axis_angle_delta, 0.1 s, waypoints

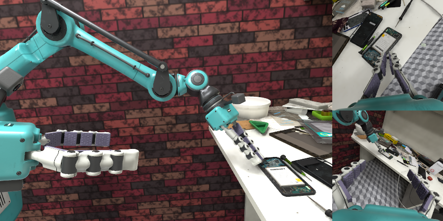R 550 -188 198, 84 45 -29, 50 -85 14, 116. L 846 22 45, 51 -45 -73, -65 -76 0, 9. Camera 624 -467 332, -1 96 -28, 100 -1 -7

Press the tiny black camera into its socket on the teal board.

right position: 0.0 0.0 0.0; rotation: -0.85 -0.53 -0.02 0.1
left position: 2.0 1.5 1.0; rotation: 0.00 -0.01 1.00 20.1; gripper: 0.8
